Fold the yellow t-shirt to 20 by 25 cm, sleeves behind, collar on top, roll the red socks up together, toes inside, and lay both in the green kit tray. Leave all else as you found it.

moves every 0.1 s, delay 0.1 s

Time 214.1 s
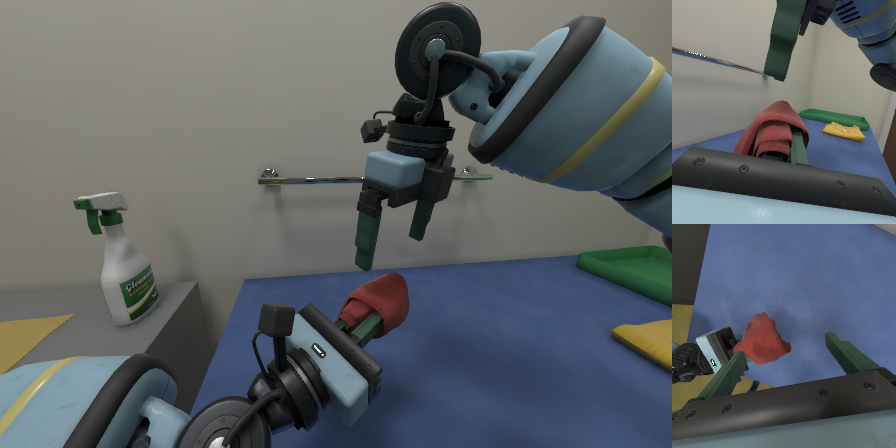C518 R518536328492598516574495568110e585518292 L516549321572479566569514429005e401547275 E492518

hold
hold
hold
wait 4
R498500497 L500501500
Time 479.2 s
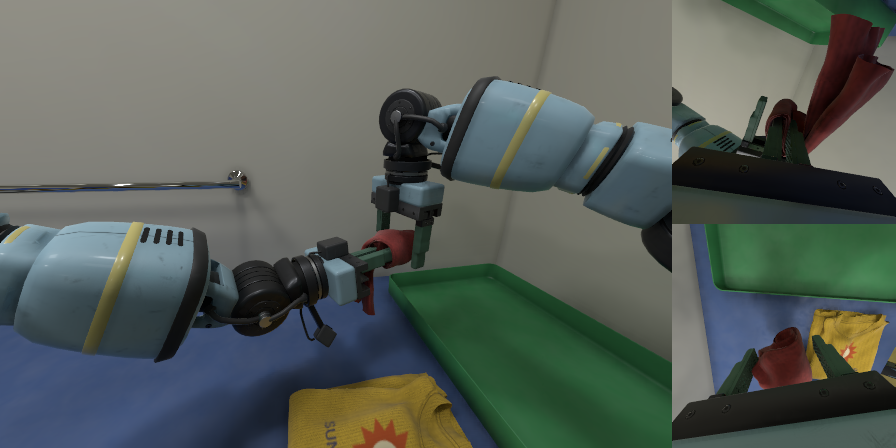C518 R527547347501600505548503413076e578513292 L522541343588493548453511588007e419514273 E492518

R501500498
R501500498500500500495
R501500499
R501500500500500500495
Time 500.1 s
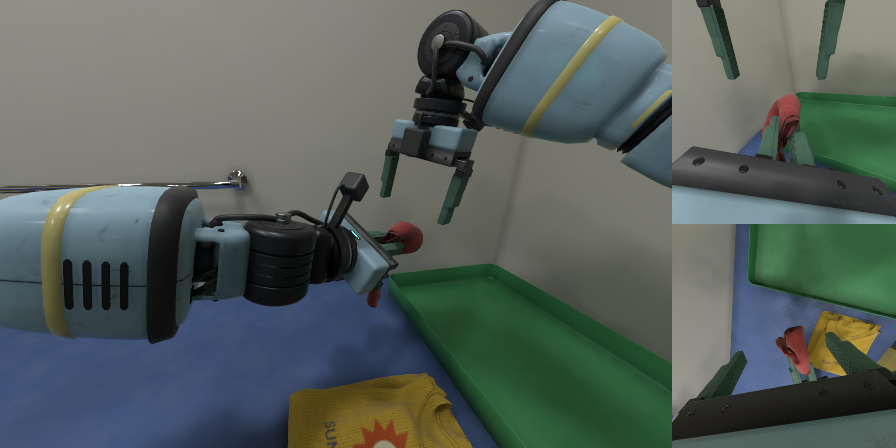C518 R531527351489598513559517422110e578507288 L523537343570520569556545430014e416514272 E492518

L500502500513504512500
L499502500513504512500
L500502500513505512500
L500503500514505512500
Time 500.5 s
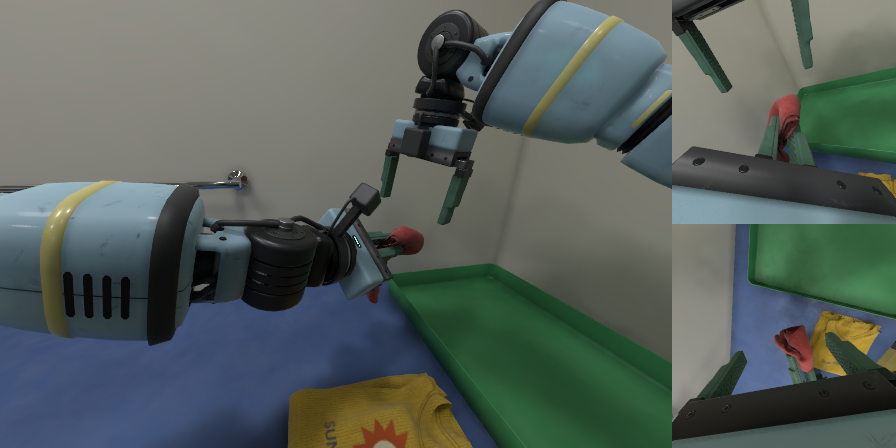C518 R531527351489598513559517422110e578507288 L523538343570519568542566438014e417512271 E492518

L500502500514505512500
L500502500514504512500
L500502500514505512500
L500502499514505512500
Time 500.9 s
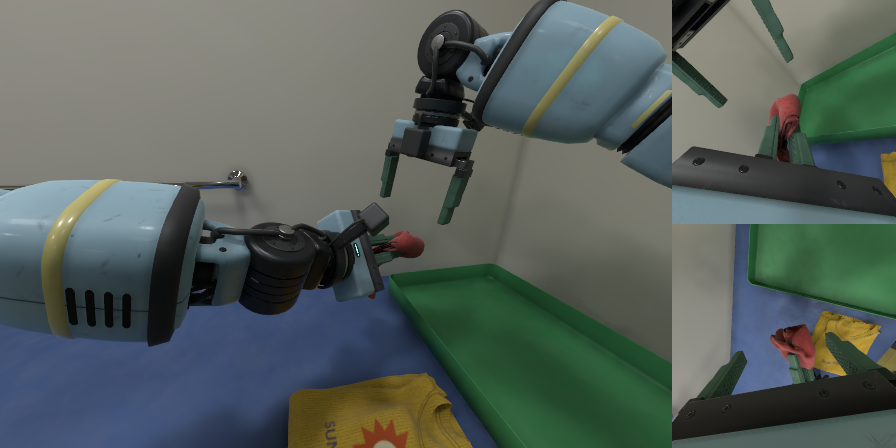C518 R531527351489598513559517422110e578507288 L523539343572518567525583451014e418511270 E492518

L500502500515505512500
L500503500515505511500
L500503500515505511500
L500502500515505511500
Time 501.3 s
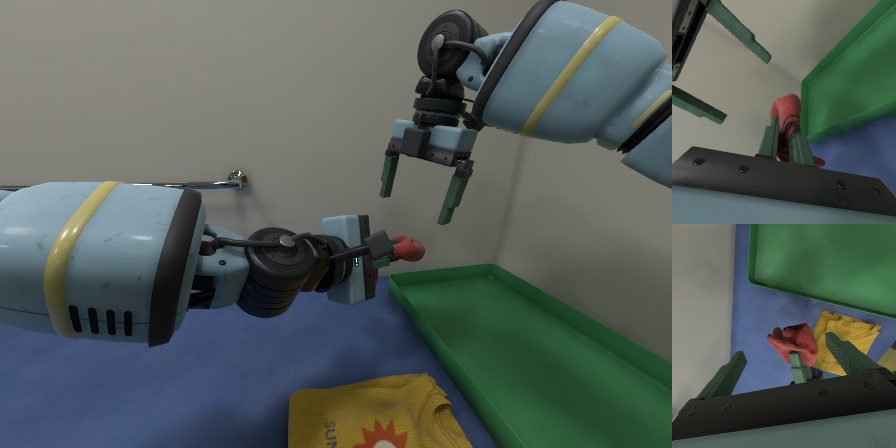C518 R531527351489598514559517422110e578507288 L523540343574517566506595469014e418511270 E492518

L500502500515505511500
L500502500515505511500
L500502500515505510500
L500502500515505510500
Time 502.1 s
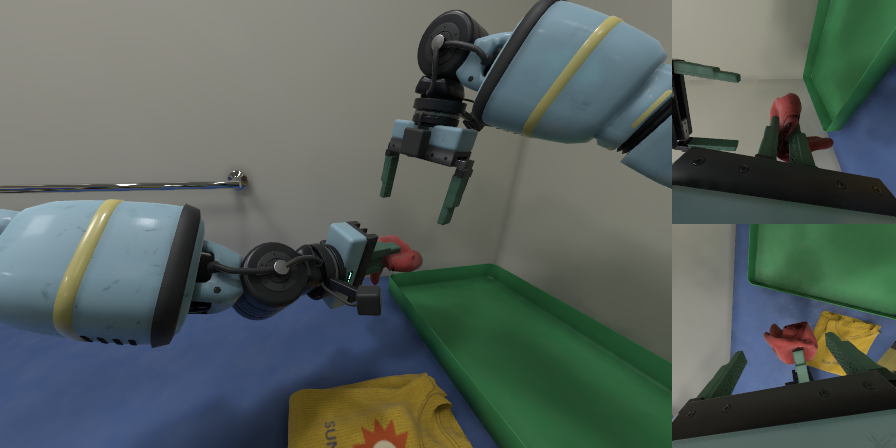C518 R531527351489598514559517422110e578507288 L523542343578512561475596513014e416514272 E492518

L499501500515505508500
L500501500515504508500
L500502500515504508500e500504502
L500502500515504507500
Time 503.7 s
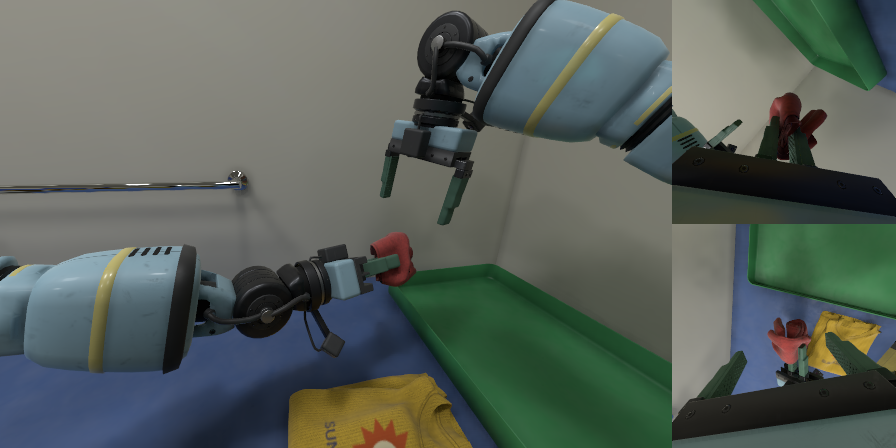C518 R531527351489598513560517422110e578507288 L523545343588499548457542580014e412528276 E492518

L500500499501500500500
hold
hold
hold
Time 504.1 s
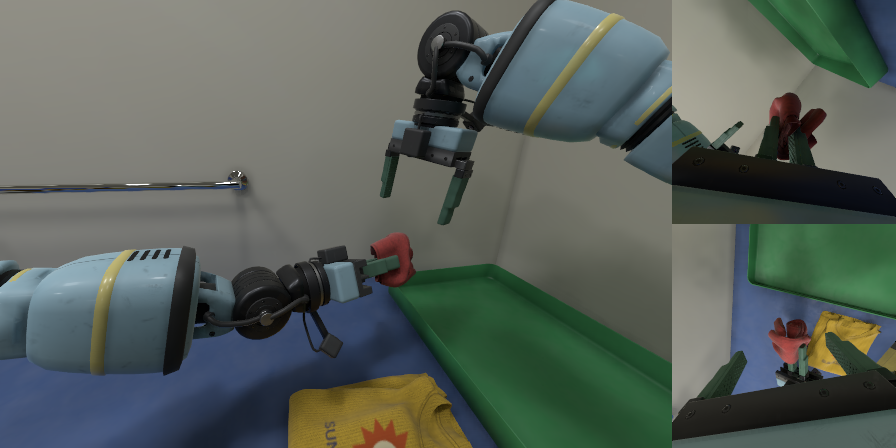C518 R531527351489598513560517422110e578507288 L523545343588498548457540581014e411529276 E492518

hold
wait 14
R500501499500501499500
R499502499499501499500 L500500500501499500500
R499502499498501499500 L500500500502499501500e504492499
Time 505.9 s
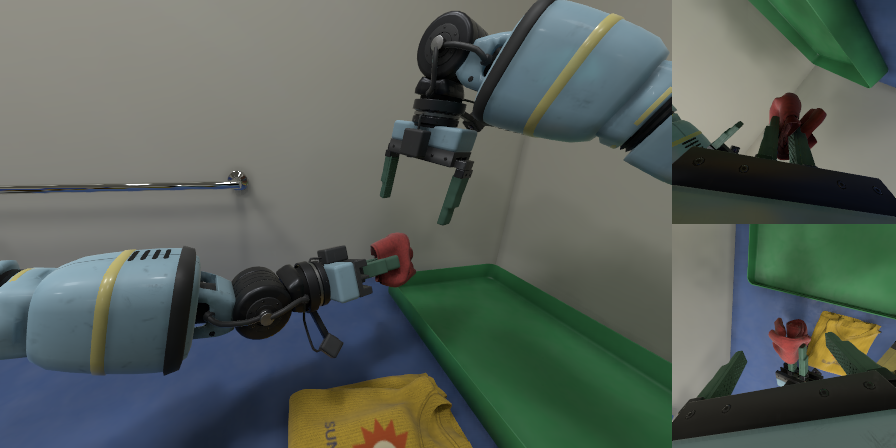C518 R531527351489599514559517421110e578507288 L523545343588498548457541581014e411529276 E492518

R499503499498502499496 L501499500503500502500
R498504498498502498500 L500499500504500502500
R498505498497502498495 L500500500505500502500
R498505498496502498500 L500500500505500503500
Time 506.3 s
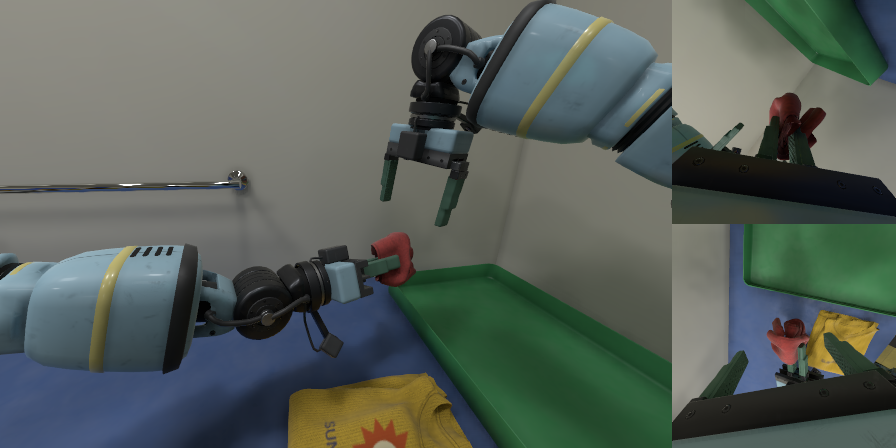C518 R530528350492599511558514419106e576507288 L523545343587498549455537581014e412526276 E492518

R498505498496503498500 L500500501505500503500
R498505497497503497500 L500500500506500503500
R498505497497503497496 L500500500506500503500
R497506497496502497500 L500499500506500503500
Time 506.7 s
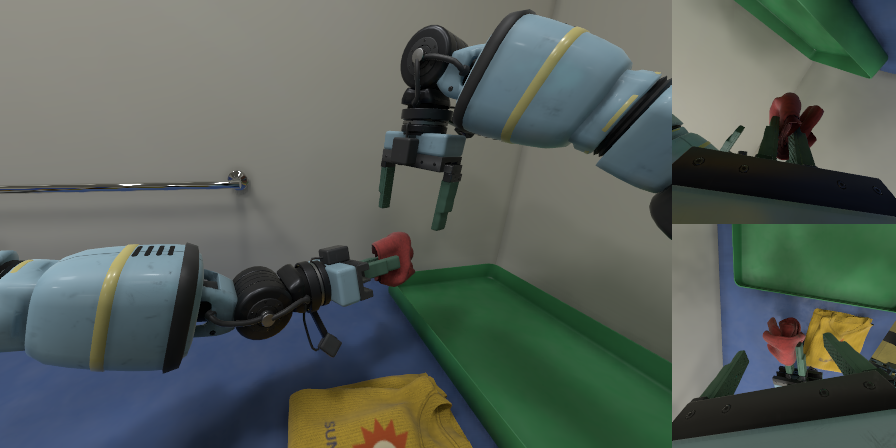C518 R529530349495600506555508417104e573507289 L523545343587498548454529584014e413525276 E492518

R497506497496502498500 L500500500506500503500
R498505498497503498500 L500501500506500503500
R498505498497503498496 L500500500506500503500
R498505497497502497500 L500500500505500503500
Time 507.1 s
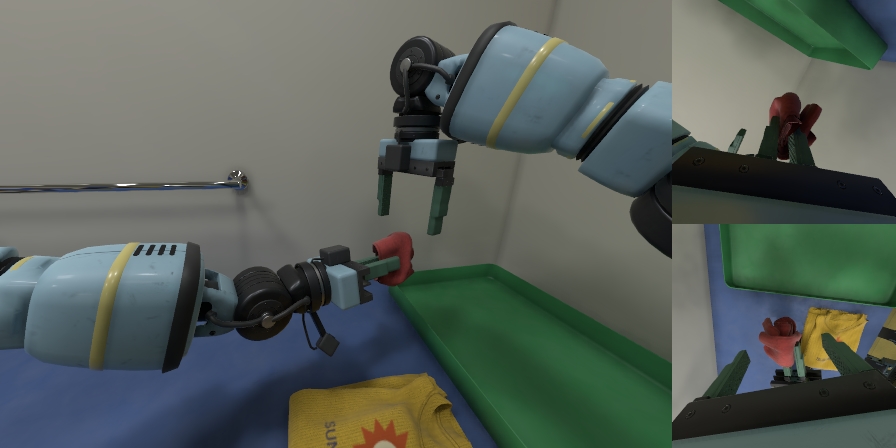C518 R528533348499600501552501414100e570508290 L523545343588498548453521586014e414524275 E492518

R498504498497502498500 L500500500505500503500
R498503498497502498500 L500500500504500502500
R498504498497502498500 L500499500503500502500
L500500500503500501500
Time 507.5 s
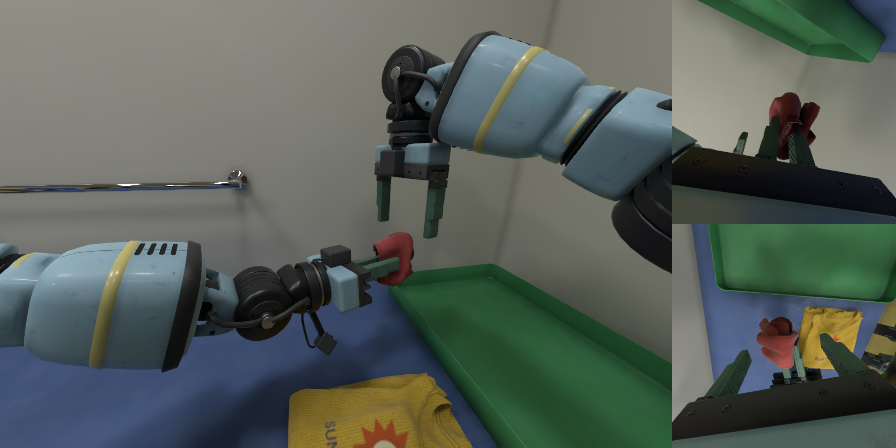C518 R528534347502600496549496413096e567509291 L523545343588498548452513587014e414523275 E492518

R499502499499501499497 L500500500502500501500e502496499
Le502496499
hold
hold
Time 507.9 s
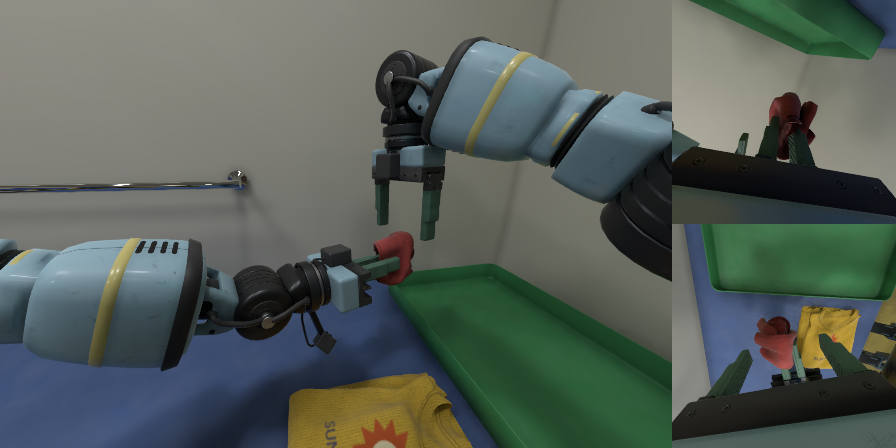C518 R527535346504600494547493412093e566509291 L523545343588498548452511587014e415522275 E492518

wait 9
R500501500
R499503500499500501500
R498506500499499501497
R499509500
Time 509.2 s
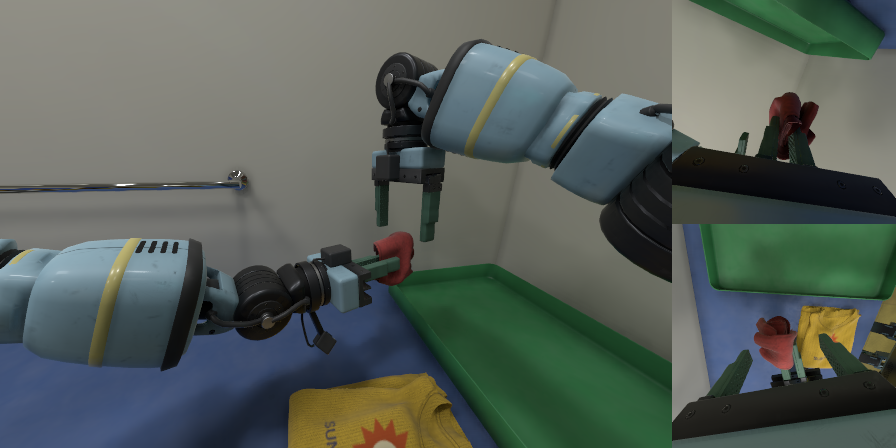C518 R527536346503600493548493412093e566510291 L523545343588498548452511587014e415522275 E492518

R499511500500500500494
R500512501
R500512500500500500495
R500511499
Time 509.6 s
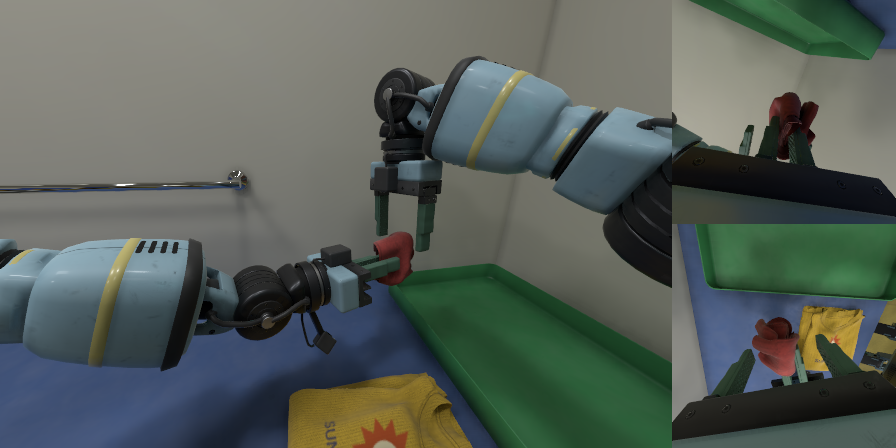C518 R526541346503600493548493413080e568511292 L523545343588498548452511587014e415522275 E492518

R500509498500500500495
R500508498
R500508498500500500495
R501508498
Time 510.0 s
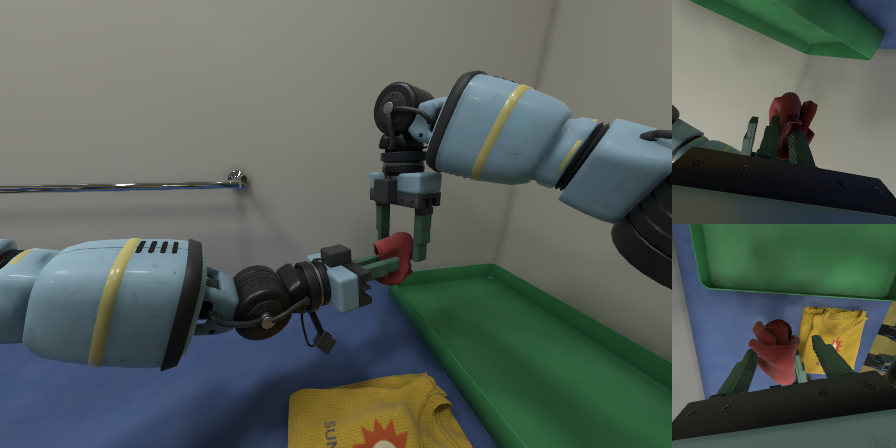C518 R526545346503600494548493413070e571513293 L523545343588498548452511587014e415522275 E492518

R501508498500500500495
R500507499
R500506500500500500495
R500505501
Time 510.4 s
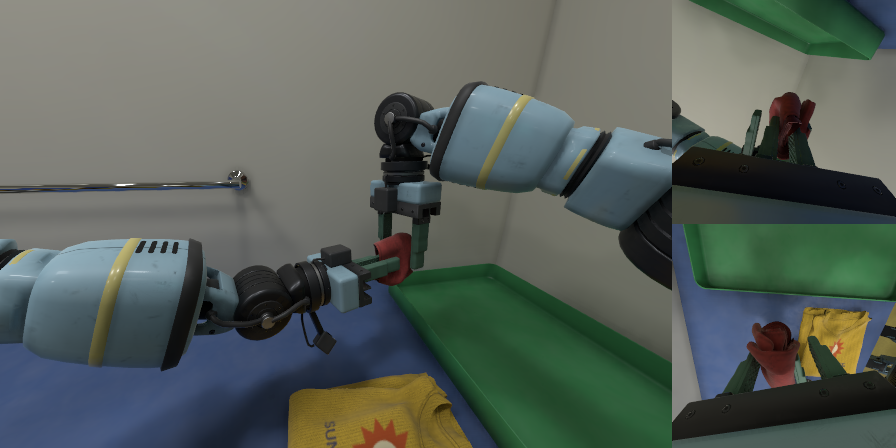C518 R527548345503600494548493413060e574514293 L523545343588498548452511587014e415522275 E492518

R500503501500500501495
hold
R500500500500500500495
hold
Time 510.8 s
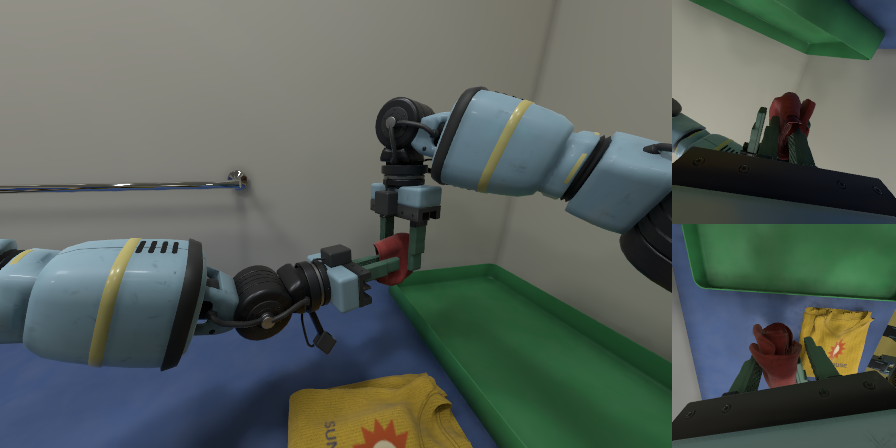C518 R527549345503600494548493413050e574515293 L523545343588498548452511587014e415522275 E492518

R500501500500500500495
hold
R500500500500500500495
hold
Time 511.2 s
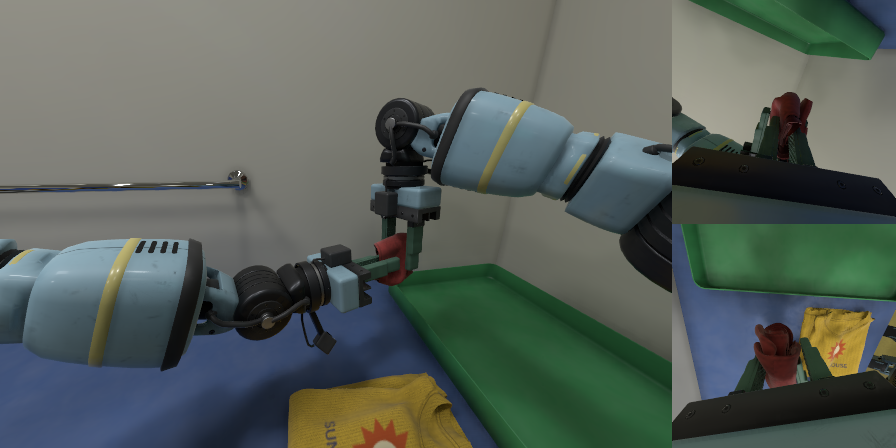C518 R527550345503600494548493413040e574515293 L523545343588498548452511587014e415522275 E492518

R500500500500500500495
R500500500
R500500500500500500495
hold
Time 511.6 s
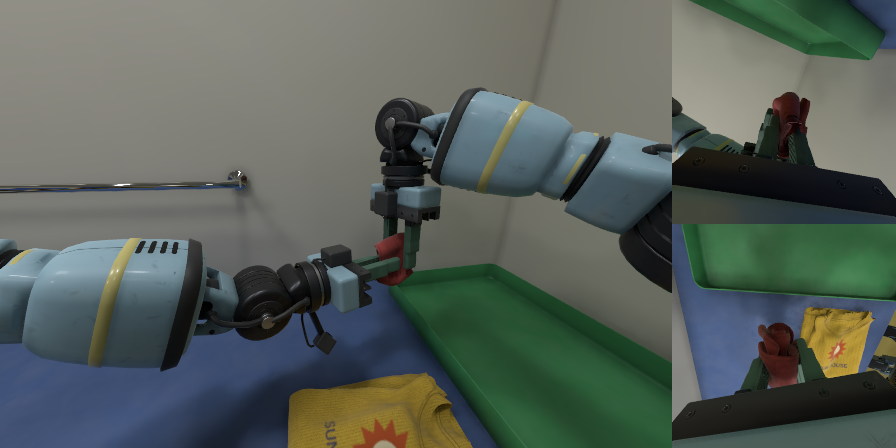C518 R527549346503600494548493413031e574515293 L523545343588498548452511587014e415522275 E492518

R500500499500500500495
hold
R500500500500500500495
hold
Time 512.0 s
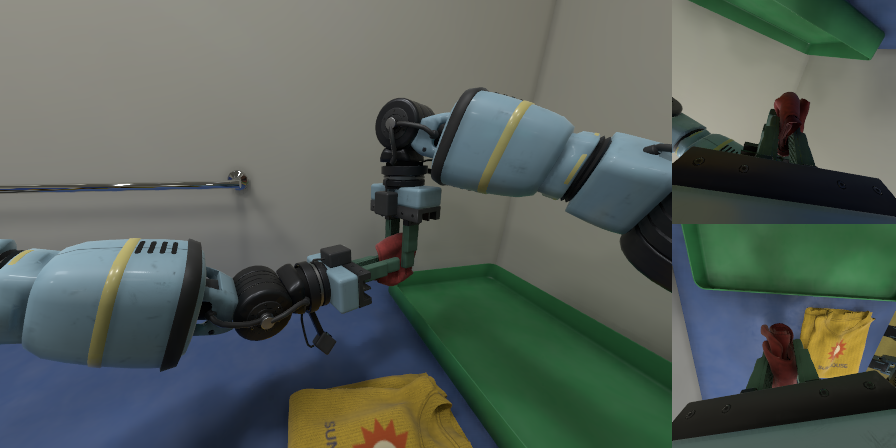C518 R527549346503600494548493412023e574515293 L523545343588498548452511587014e415522275 E492518

R499500499499500500495
hold
R499500500500500500495
hold
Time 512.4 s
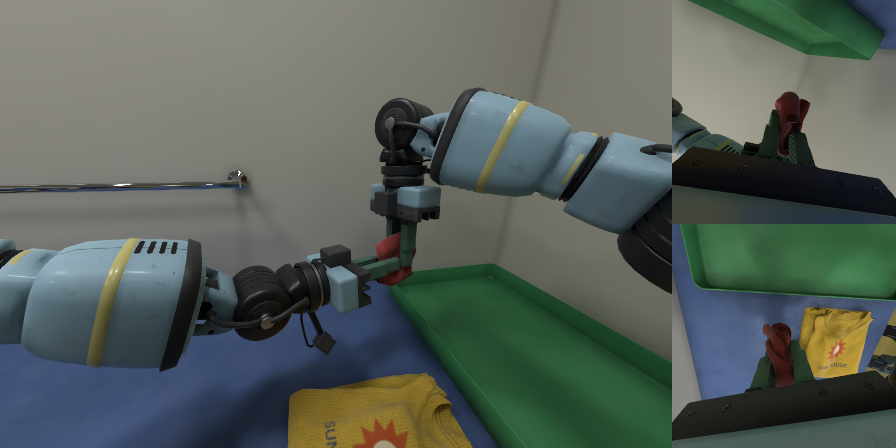C518 R527549346503600493548493412018e574515293 L523545343588498548452511587014e415522275 E492518

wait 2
R500500499500500500495
hold
R500500500500500500504
hold
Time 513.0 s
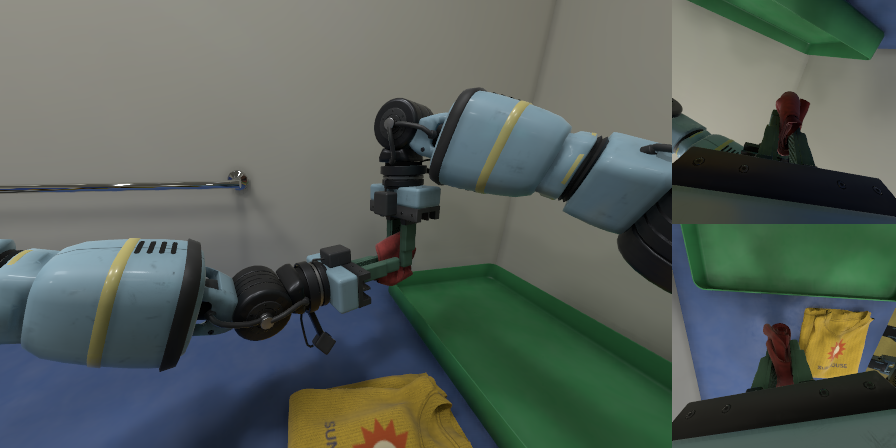C518 R527549345503600493548493412017e574515293 L523545343588498548452511587014e414522275 E492518

hold
L501500500500500500510
L501500500500500500508
hold
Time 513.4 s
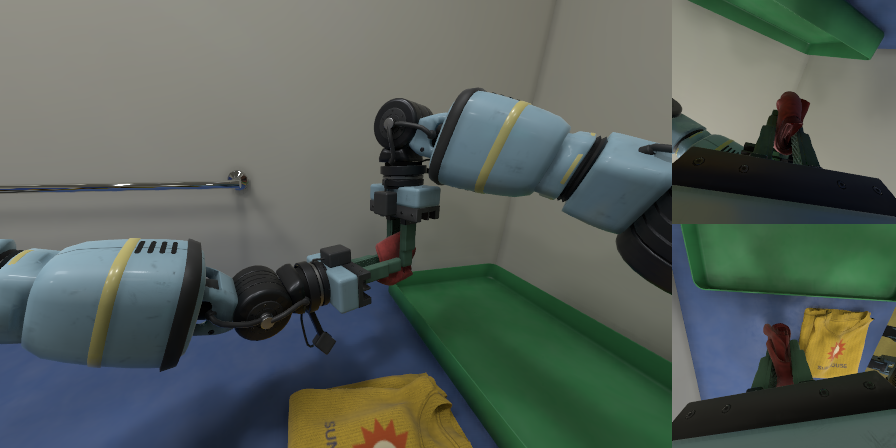C518 R527549346504600493548492412018e574515293 L523545343588498548452511587023e415522275 E492518

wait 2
L500499500
hold
L498500499
L497500498
L495500498
R500500500 L494500497
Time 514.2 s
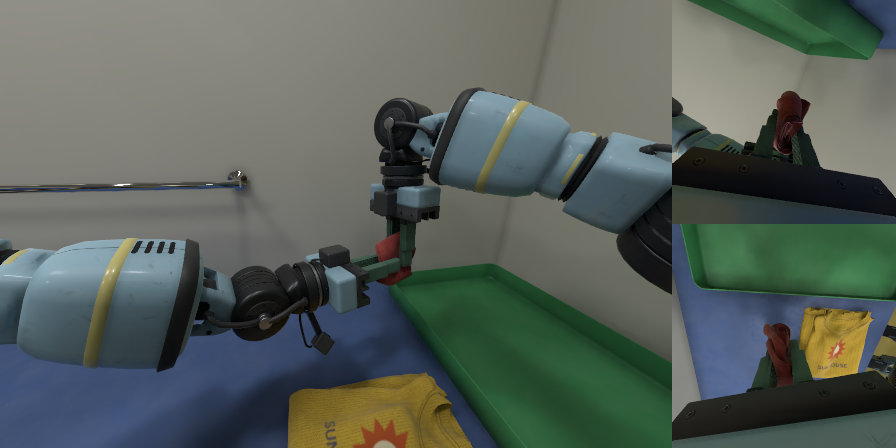C518 R527549345503600493548493413018e574515293 L522545343588498548452511587022e414521274 E492518

L493500496e496496497
L493500496500500500503e495495496
L493500496e495497497
L492501495500500500504e493497496
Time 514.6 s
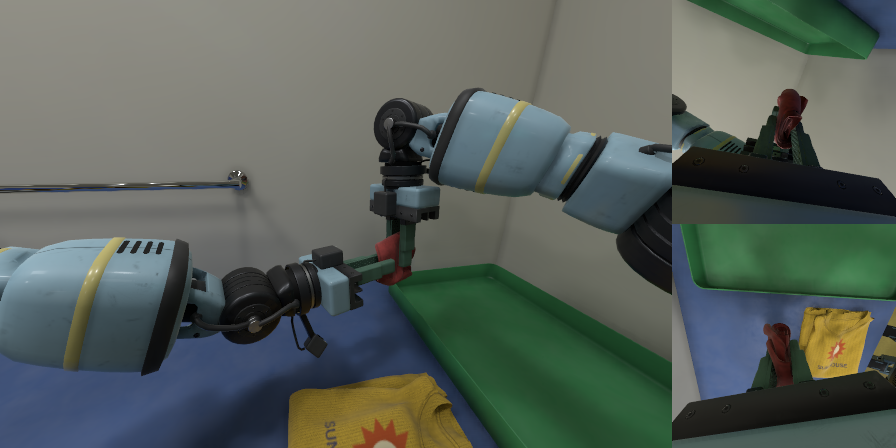C518 R526549345503600493548492413018e574515293 L519545341588498548452511587024e412520273 E492518

L491500495
L491500495500500500504
L491500495
L490500495500500500506
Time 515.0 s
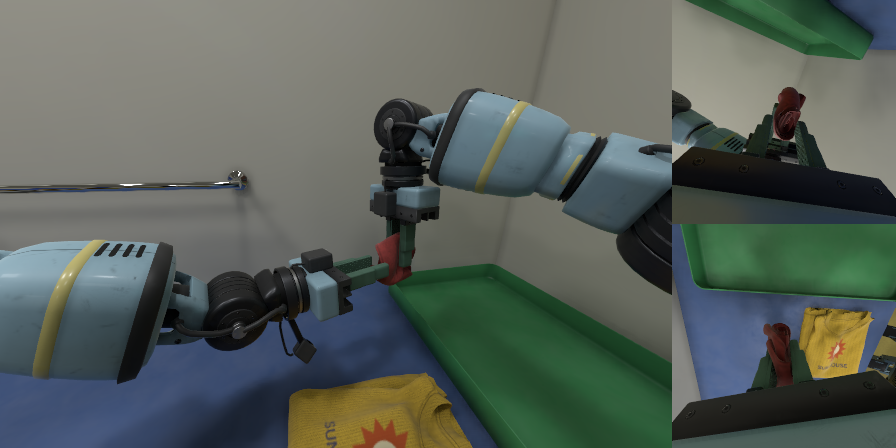C518 R527550346503600493548493412018e574515293 L516545339587498548452511587032e408519271 E492518

L489500494
L489500494500500500508e491497494
L489500494e491497494
L490500494500500500508e490500495
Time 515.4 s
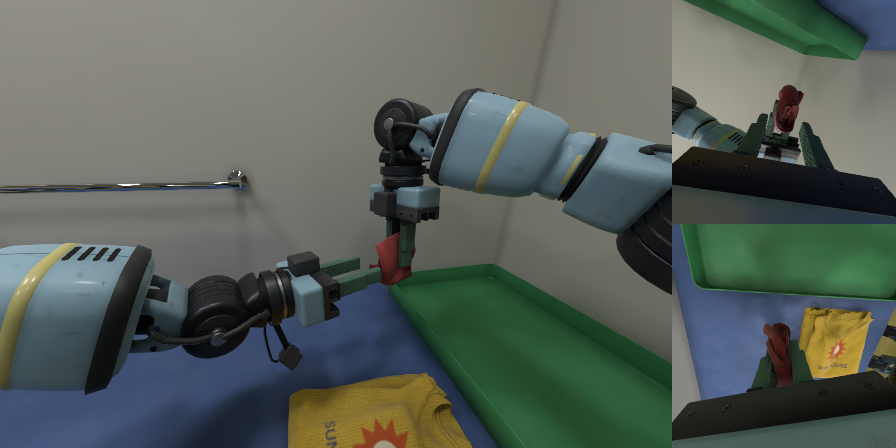C518 R527550346503600493548493412018e574515293 L511545337587498549452510587046e404518269 E492518

L491500495e491500495
L492500496500501500506e493500496
L494499497
L495500498500500500500
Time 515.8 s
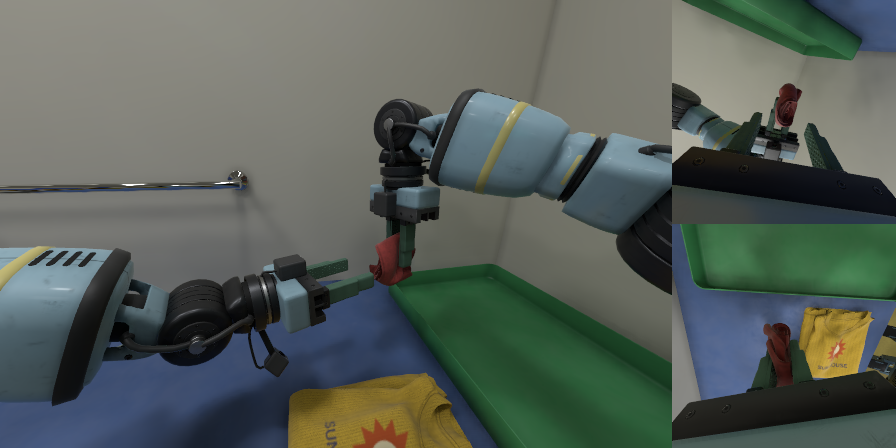C518 R527550346503600493548493412018e574515293 L507545335588498548452510587060e400518267 E492518

L498501498
hold
hold
hold
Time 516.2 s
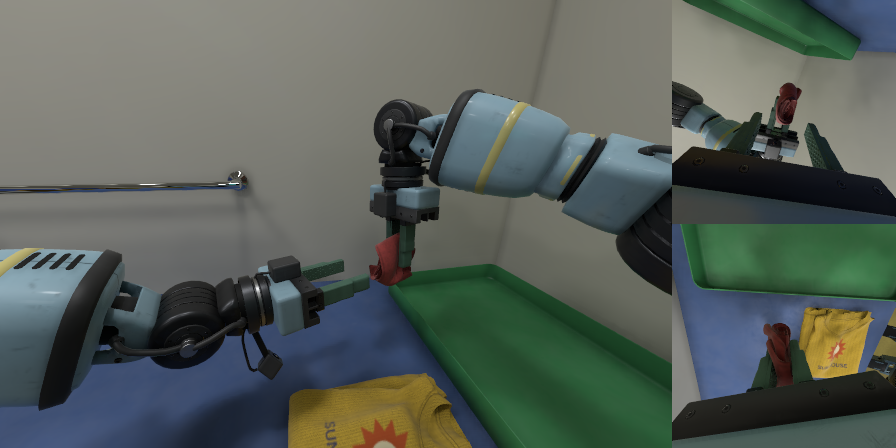C518 R527550346503600493548493412018e574515293 L506546334588498548452511587060e399518266 E492518

R503501502500498500500 L499503504496499501500
R507503503501496499500 L498506507492498501500
R509504504501496499500 L497507509490498501500
R510504505501495499500 L496507509489498502500
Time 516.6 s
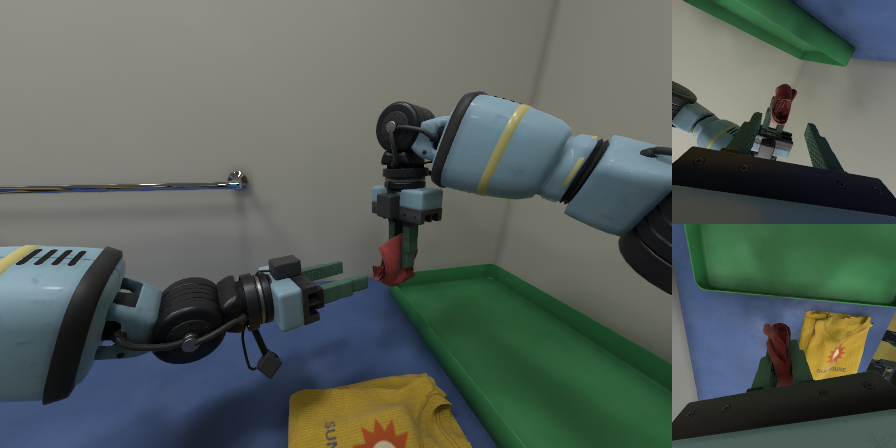C518 R528551346504600494551493414018e575515293 L505547336587503550451516585060e399518266 E492518

R510504506501495498500 L495507509488497502500
R511504506501494498500 L495507509488496502500
R512505506501494498500 L495508508488496502500
R513506506501494498500 L494508508488496501500
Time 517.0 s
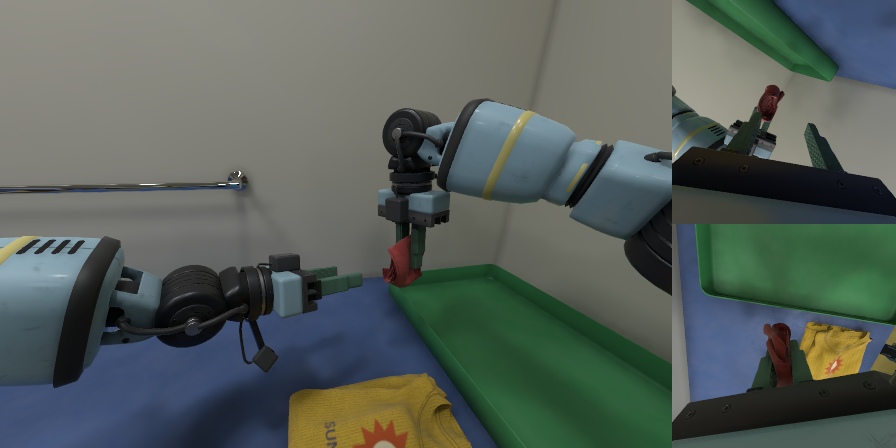C518 R533552349507600496557492419018e576516294 L503550340584514552446530579060e399518266 E492518

R513506507501493498500 L493509509487495501500
R514505507501492498500 L492508509487495501500
R515505507501492498500 L492508508487494501500
R515506507501492498500 L491508508486494501500
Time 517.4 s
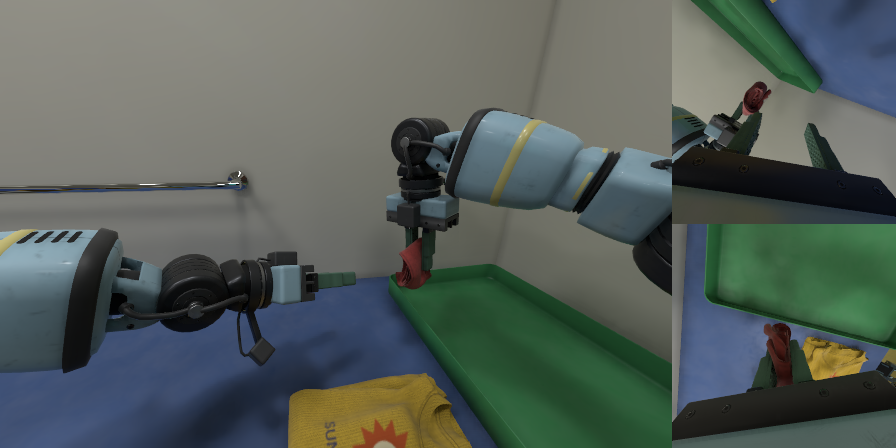C518 R539555352511599498565491425017e579518294 L500554343580525554441543568060e399519266 E492518

R516506508501492498500 L491507508486494501500
R516506508501492497500 L489509508486493501500
R516506508502491497500 L489508507486492501500e504493499
R517507508502491497500 L489507506486492501500e502496499
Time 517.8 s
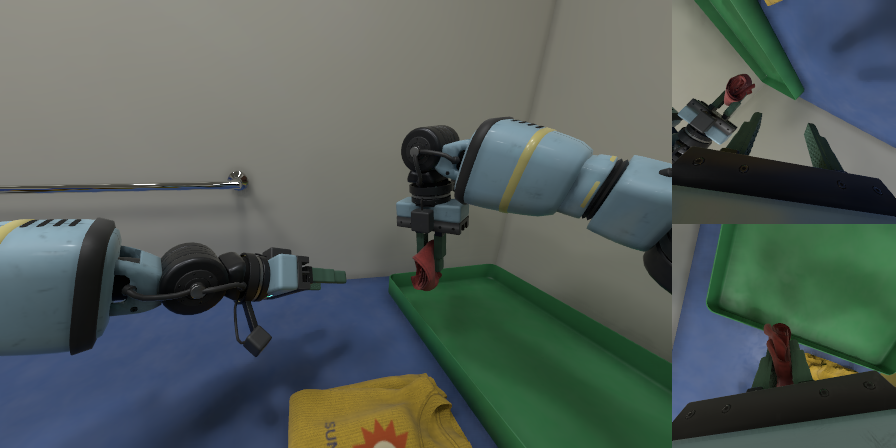C518 R546557355514599501574490433017e582519294 L496558346574538555434555551060e399519266 E492518

R517507509501491498500 L488507506486491501500e501499500
R517507509501491498500 L487507505486491501500e501499500
R518507509502490497500 L486507505486491501500e501497499
R518507508502490497500 L486507504486490501500e501499500
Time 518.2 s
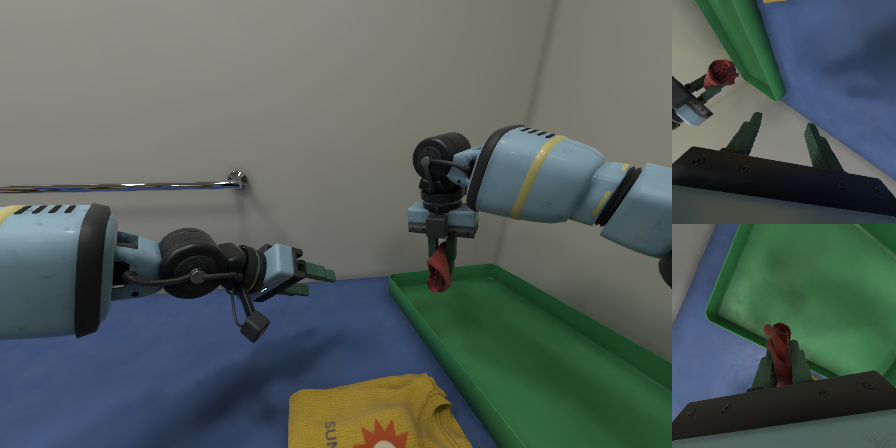C518 R553560359517598505582488443017e585520293 L491560349567550555428563530060e400517266 E492518

R518507508501490497500 L486507504486489500500e500502501
R517508509501490497500 L485506504486489500500e499503501
R517507509501490497500 L485505502486489500500e499501500
R518507508501491497500 L484505501487489501500e499503501
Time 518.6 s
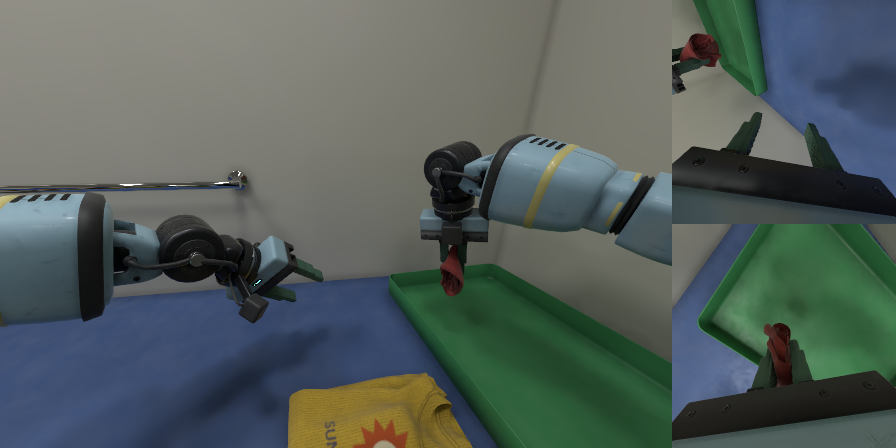C518 R561564362521597509589485456017e589522293 L485563350558562553425567504060e400518266 E492518

R518507508500492495500 L484505500487488501500e497506501
R519507508499493493500 L484505500487488500500e499503501
R518506507499494493500 L483504500487488500500e501497499
R519507506499495493500 L483504499487487501500e503496500
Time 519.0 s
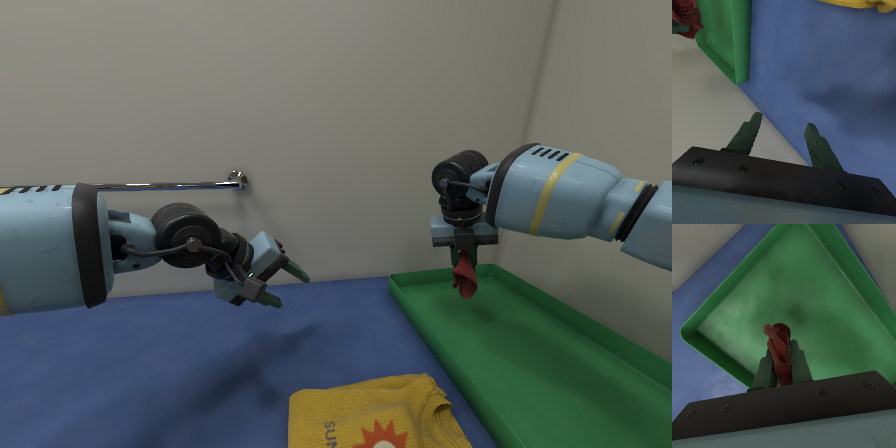C518 R569567366527596511592478466017e591524293 L478565350549572549427565478060e399519266 E492518

R520507506498495492500 L484503497487487501500e501499500
R519507507498494492500 L484503497488487501500e500502501
R518506506498494493500 L483502497488487501500
R518506505498495493500 L484501496488487501500
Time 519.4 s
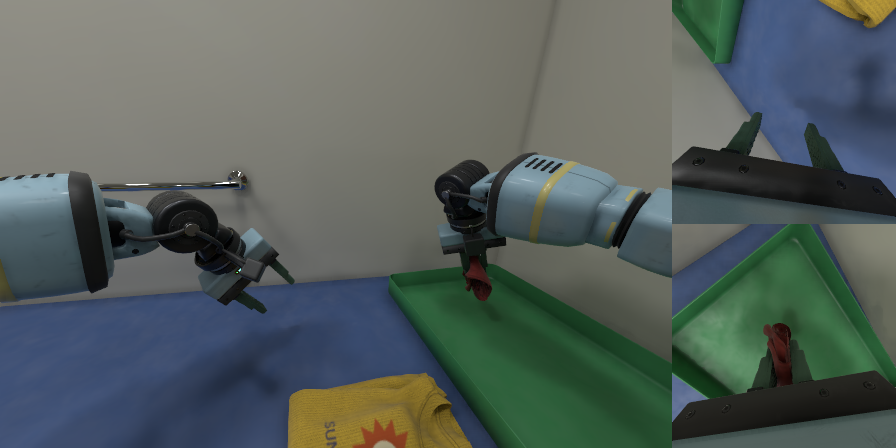C518 R577570368537592512591467475017e591525293 L470567349539581543433557453060e400519266 E492518

R518506505499495493500 L484501494488487501500e502497500
R517506505499495493500 L484501494489486501500e498503500
R517505505498495493500 L483501494489486501500e500500500
R517505504498495493500 L484500493489487501500e502497500
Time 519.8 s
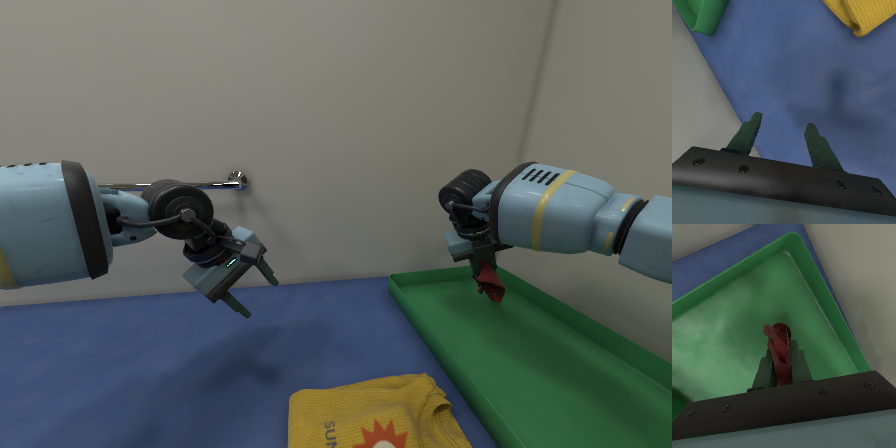C518 R585572371545589512589458482017e592527294 L463567347530588536445547431060e400518266 E492518

R516505504499495493500 L485499493490487502500e501499500
R515506504499495494500 L485499493490487502500e501501501
R515506504498496494500 L485499492490487502500
R514505504498496494504 L485498492491487502500
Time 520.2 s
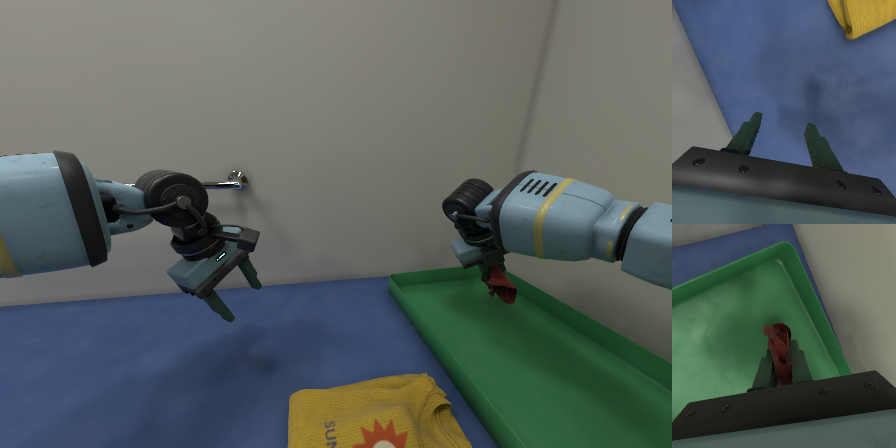C518 R591574372552584514585449489017e593528294 L457567344522594526459534415060e400518266 E492518

R513504503499496494500 L486497491491488502500
R513504502499496495500 L486497491491488502500e500502501
R513503503499496495500 L487498491492488502500e498505502
R512503503499497495500 L487498491492488503500e499503501
